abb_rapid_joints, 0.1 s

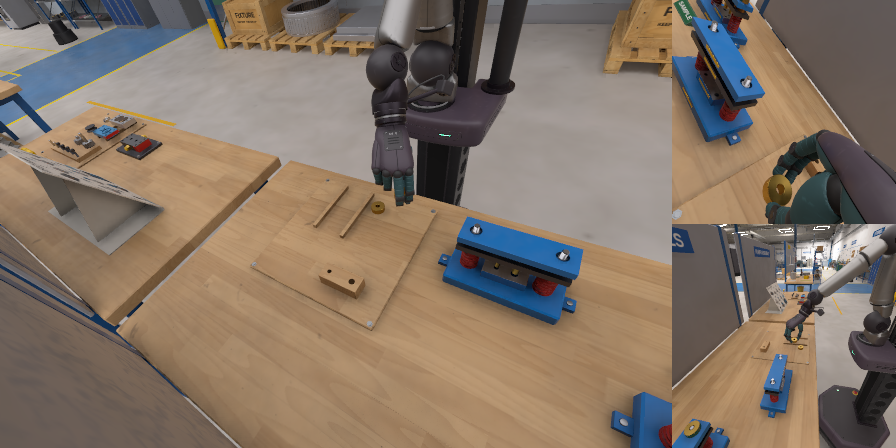R joints -4 8 4 120 39 22 -57, 473 117 120, 0 0 -100, 85 52 0, 26, tips 15 25 124, 24 66 126, 6 66 125, -10 42 56, -22 42 51. Torso joints 650. Base. Camera 905 339 575, -48 -48 -73, -56 81 -17
MoveAbsJ [-4.1,8.5,4.0,119.8,39.2,21.6,-56.7], vmax, fine, tool0;
g_MoveTo 25.8;
Set_thumb [15.2,25.3,124.3];
Set_index [24.3,66.3,125.9];
Set_middle [6.4,66.1,125.0];
Set_ring [-9.9,42.4,56.3];
Set_little [-21.8,41.5,51.1];
Set_torso [650.1];
Set_base [0.0,0.0,0.0];

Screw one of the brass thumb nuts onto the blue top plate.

MoveAbsJ [-10.2,10.7,5.2,112.4,31.6,25.8,-49.0], vmax, fine, tool0;
g_MoveTo 11.1;
Set_thumb [16.2,43.0,119.3];
Set_index [22.8,56.6,123.5];
Set_middle [6.2,58.2,122.0];
Set_ring [-10.7,43.1,55.6];
Set_little [-21.2,40.7,51.8];
Set_base [-0.1,-0.1,0.0];
